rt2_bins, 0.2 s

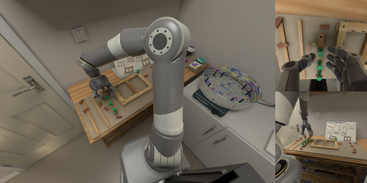R 510 185 97, 2 -6 -100, 28 -96 7, 36, tips 0 -30 176, 30 29 178, 0 29 179, -30 28 178. Camera 11 130 690, 59 -22 -78, -35 -94 0

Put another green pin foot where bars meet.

0 127 130 127 128 128 128 194 128 128 128 128 128 128 128 128 128 128 128 128
